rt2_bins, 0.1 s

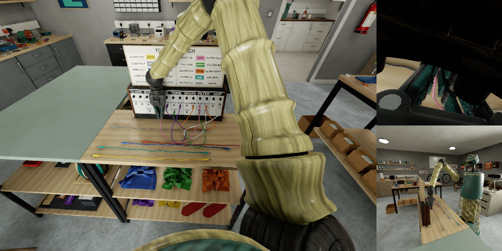R 813 -371 73, 5 -4 -100, -64 -77 0, 8. Base. Head -37 40. Camera 116 -50 623, 61 -46 -65, -60 -80 0

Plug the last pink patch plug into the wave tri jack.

0 126 130 130 128 128 128 191 128 128 128 128 128
